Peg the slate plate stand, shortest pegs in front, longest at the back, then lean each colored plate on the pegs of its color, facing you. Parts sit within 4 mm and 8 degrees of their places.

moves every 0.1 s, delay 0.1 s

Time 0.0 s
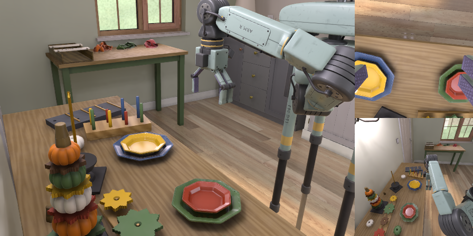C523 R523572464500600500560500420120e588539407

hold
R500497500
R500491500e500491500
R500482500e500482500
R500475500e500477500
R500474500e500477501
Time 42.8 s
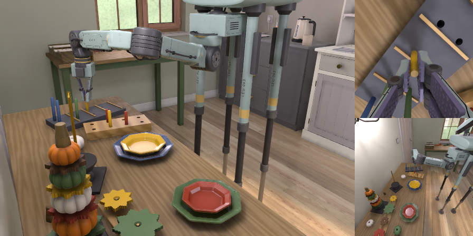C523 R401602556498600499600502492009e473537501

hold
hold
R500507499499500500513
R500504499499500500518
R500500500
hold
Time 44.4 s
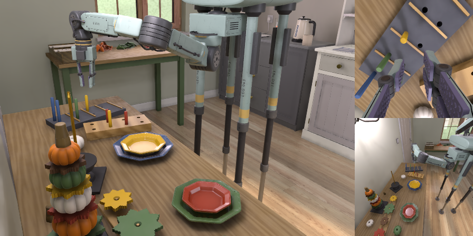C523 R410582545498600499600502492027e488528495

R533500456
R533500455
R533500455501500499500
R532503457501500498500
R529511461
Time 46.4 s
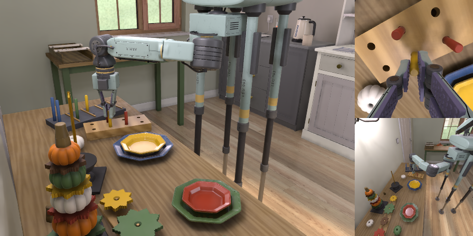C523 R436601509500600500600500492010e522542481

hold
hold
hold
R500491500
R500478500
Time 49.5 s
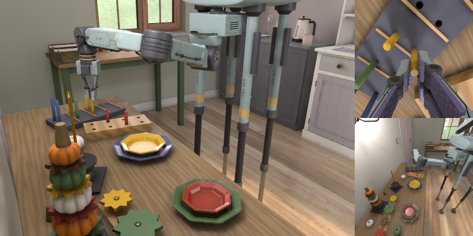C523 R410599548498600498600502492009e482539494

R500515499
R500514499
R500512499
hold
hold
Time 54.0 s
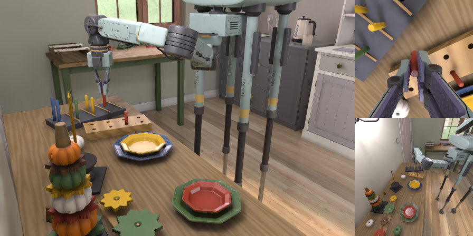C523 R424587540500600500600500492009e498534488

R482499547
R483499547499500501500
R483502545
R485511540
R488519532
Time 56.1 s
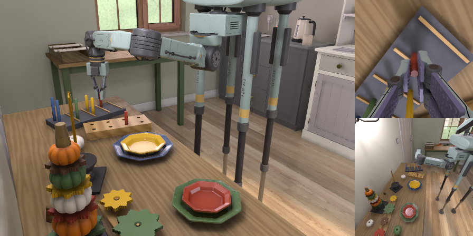C523 R413605569499600499600501492009e473538502

R500510499
hold
hold
R500506499500500500513
R500504499500500500518
R500503500
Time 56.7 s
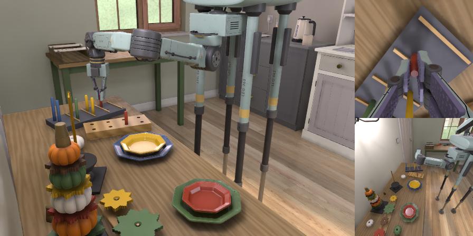C523 R413605569498600499600502492009e473538501

hold
hold
hold
hold
hold
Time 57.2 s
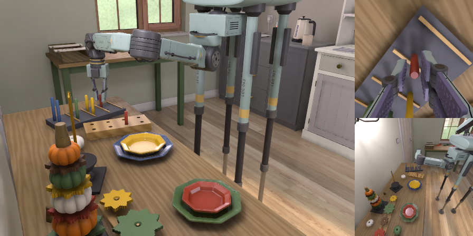C523 R413606569498600499600501492028e473539501

hold
R500498499
R500490499
R501479499
R503467496
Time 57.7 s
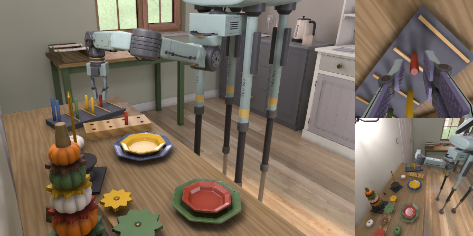C523 R413603569498600499600502492027e473538501

R506461490
R515466478
R523478467
R528489459500500499500
R529495458
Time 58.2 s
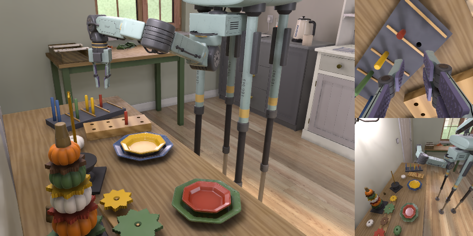C523 R422587556498600499600502492027e488531494

R530498458
R530498458500499499500
R529498458
R529499458501500499500
R529500458
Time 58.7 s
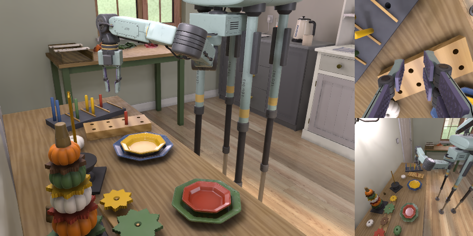C523 R436586535498600499600501493027e509533485

R528503459
R525510462
R522518469
R513521482
R505519492500500499500
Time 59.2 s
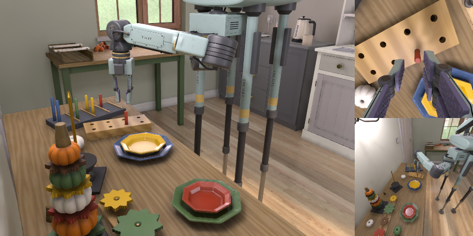C523 R450592516499600500600501493027e533542480

R501511498
hold
hold
hold
R500511500
R500522500500500500473
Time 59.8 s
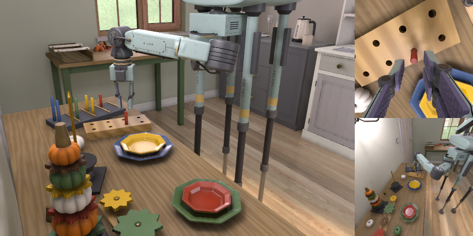C523 R450595515500600500600500492027e533544480

R500525500
R500520500
R500511500
R500503500
hold
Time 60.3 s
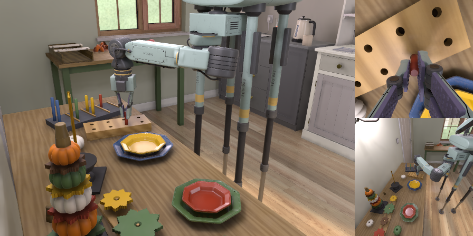C523 R450604515500600500600500492010e533548479

hold
R500491500
R500480500
R498468503
R494464509
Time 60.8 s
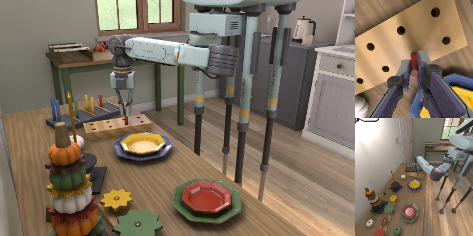C523 R450599515499600500600501493009e533544480

R486469522
R478479535499500500500
R474489542
R473496543
R473499543
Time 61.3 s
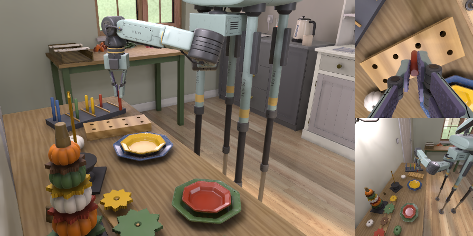C523 R442587529500600499600500492009e519536483

R472499544
R472499545500500501500
R473502543
R476510537
R480519531500500501500
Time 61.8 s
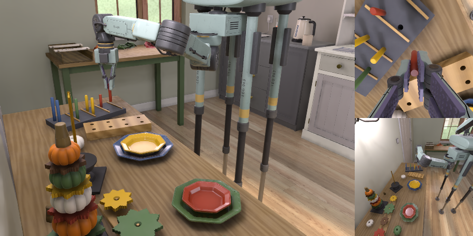C523 R426587554499600499600500493009e489531493

R488522518
R495519508
R500511502
hold
hold
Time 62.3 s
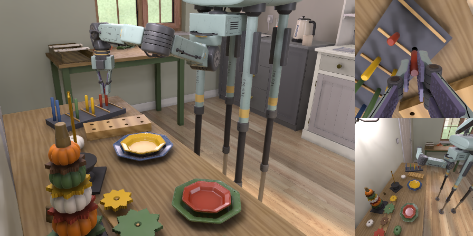C523 R422596561499600499600501493009e484534495

hold
R500500499
hold
R500500499
R500500499
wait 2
R500506500
R500512500
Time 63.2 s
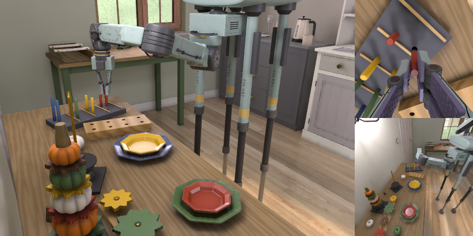C523 R422596561499600499600501493009e484534495

R500513500
R500511500
R500510501
R500511500
R500513499
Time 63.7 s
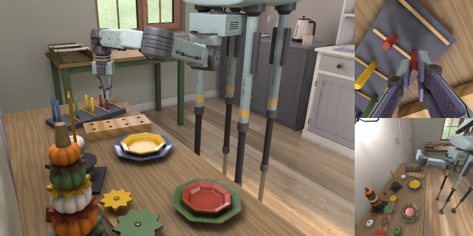C523 R422602561499600499600501493009e483537495

R500513499
R500512500
R500511500
hold
hold
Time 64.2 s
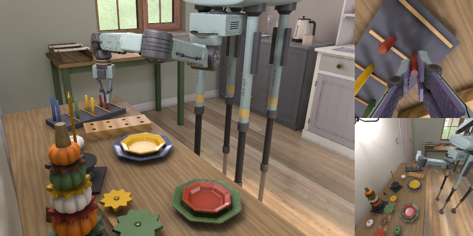C523 R422605561498600499600502493009e483538495

R500506499500500500513
R500504499500500500518
R499502500
hold
R500498500
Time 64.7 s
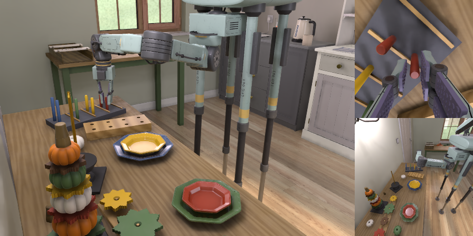C523 R422606561499600499600501493027e483539494

R500498500
R500489500
R501477499
R503464495500501499500
R506457489499502498492
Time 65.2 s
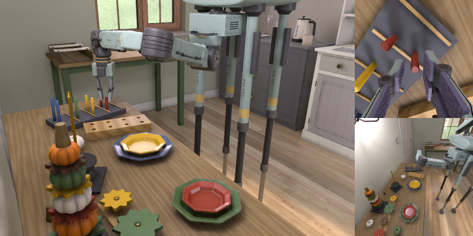C523 R422601561498600499600502493027e484536495

R514462477498504497500
R521473465497506496500
R526484457496507496500
R527492454496508495500
R528498453496508494500
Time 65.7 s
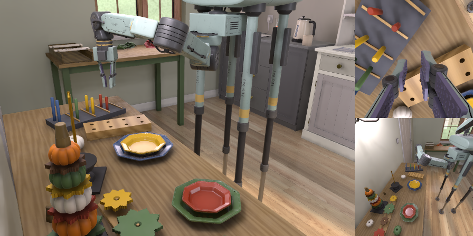C523 R431584544503600494598496483019e500530489

R529502451496508494500
R529504452496508495500
R528505453495508495500
R529506453495509494500
R528506454496508494500e538491500
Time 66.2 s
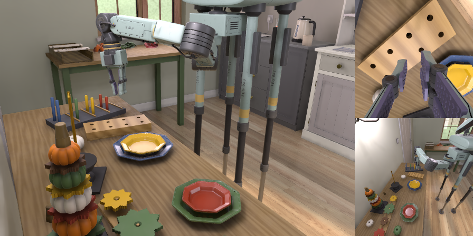C523 R446585519511598486594485469019e520533483

R528506452496508494500e539487503
R528506452496508494500
R528506453496508494500
R528506453496508494500
R528505453497508494500
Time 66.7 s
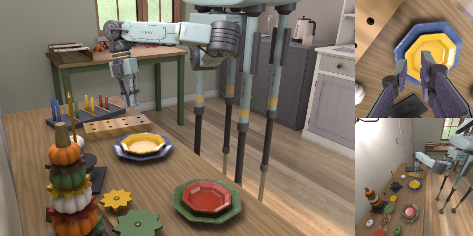C523 R461588494518596477586473457019e539532484

R528506453497507494500
R528506452497507494500
R528505453496508494500
R527505454496508494500
R527505454497508494500
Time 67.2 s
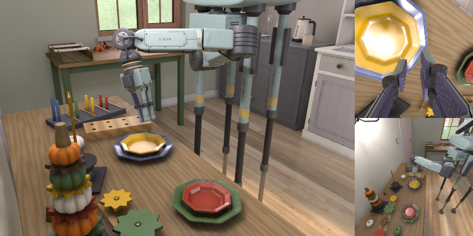C523 R475591471524592471577463448019e550534485

R528506452497507493500
R527506454497507494500
R527507454497507494500
R527508454497507494500
R526510455497507494500e510506502
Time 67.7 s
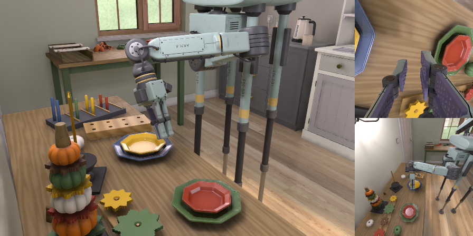C523 R491594444531587462563451440019e560535488

R525511457497507494500e509508501
R524515459497507495500
R522518463498505495500
R516519474498503497500
R509517484498502499500
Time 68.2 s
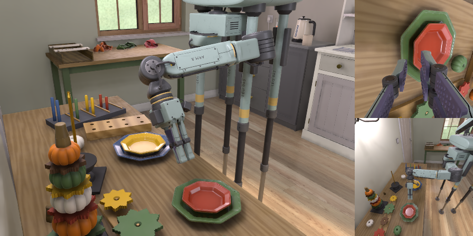C523 R505602422535583456551444435019e564539488

R503510493
R500503498
hold
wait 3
R499500501
hold
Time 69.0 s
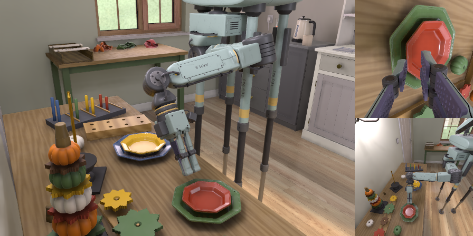C523 R506605419535582454550442435019e564541488

hold
hold
R502510497
R504519494
R506519491
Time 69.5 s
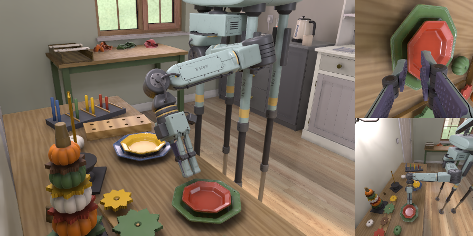C523 R507609419535582454550443435019e564543488

R506512491500501500500
R506507492
R507507492
R506508493
R505508494e501507499
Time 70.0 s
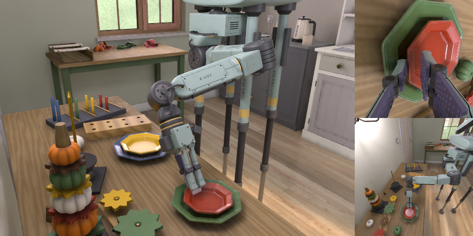C523 R510615414535582454550443435019e565545487

Re501507499
hold
R500500500
R500500500500500500481
hold
hold
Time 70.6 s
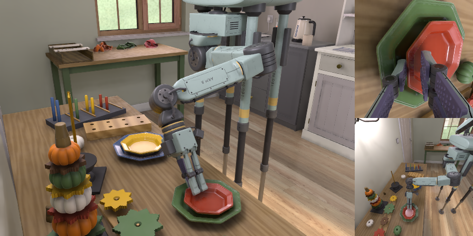C523 R511616413535582454550443435018e565547487

R500500500
hold
hold
hold
hold
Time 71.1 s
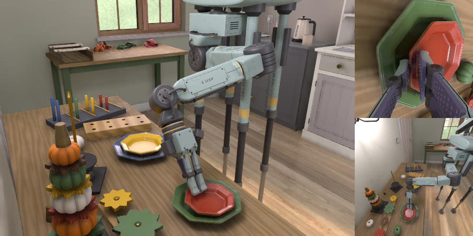C523 R511616413535582454550442435012e565547487

hold
hold
R500491500
R499480501
R496468505501499501500
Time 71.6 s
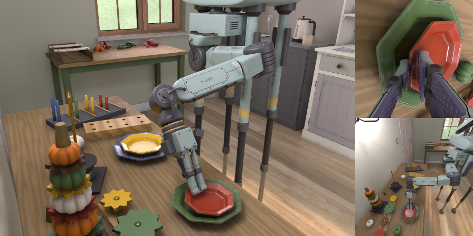C523 R511613413535581454549442435010e565545488

R492462512501498502500
R484460521500495504500
R477462532499493506500
R472469538499491507500e496488502
R469475543499490508500
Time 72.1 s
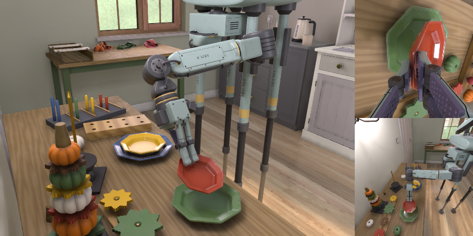C523 R503595424533584457559446439007e564535490

R468482543499489509500
R467485544498489509500
R466487546498489509500
R466489547499489509500
R467491546499488510500e483500494
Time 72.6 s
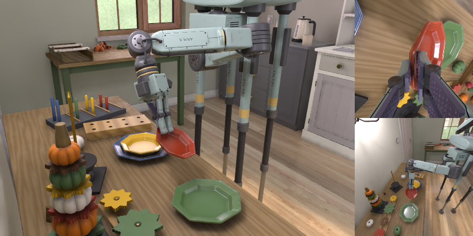C523 R487587445527588460576455452007e559532489

R466493548499488510500
R467494547499488510500
R466493548499488510500
R468492547499487510500
R468493549499487510500
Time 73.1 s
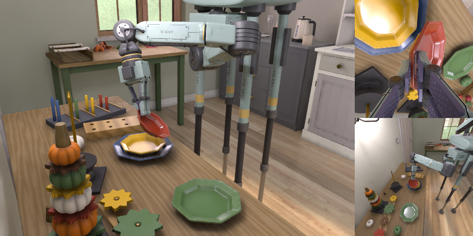C523 R470583470519592464591470471007e549531486

R469493548500487509500
R469493549500487510500
R470492549501486510500
R472492549501486510500
R472492550501485510500
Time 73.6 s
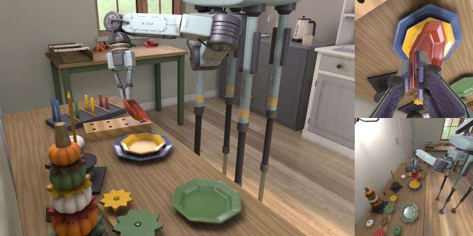C523 R454580496510594468599487495007e533526486

R472492551501485511500
R473492551502485511500
R475492551503485511500e466493508
R476491551504484510500e461504505
R477491551504483510500e461502508
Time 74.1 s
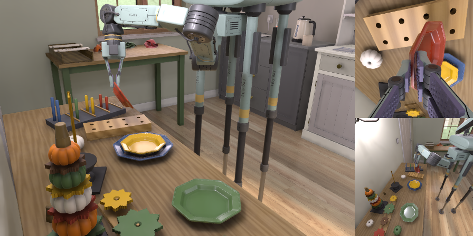C523 R439576525499596473596508525007e511522490

R478493550504483511500e461503510
R479493550504484511500e461504512
R479495550504484511500e463498516
R480497549504484510500e462500518
R482502549504484510500e461505518
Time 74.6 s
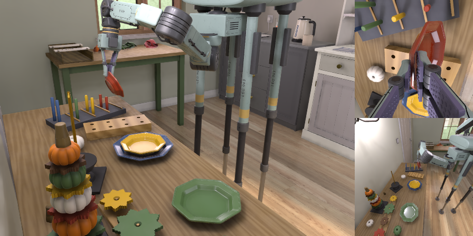C523 R427573552488597478581523554007e490522497

R485508543503486509500e466504519
R490513531502491506500e477501515
R495515519502495504500e487502508
R499510508e495503502
Re500501500
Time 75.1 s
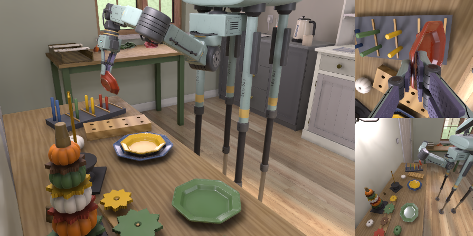C523 R422578569480596479568528568007e479523504

hold
hold
hold
hold
R500504500497499503500e495506500
R501510500494499505500e490512500
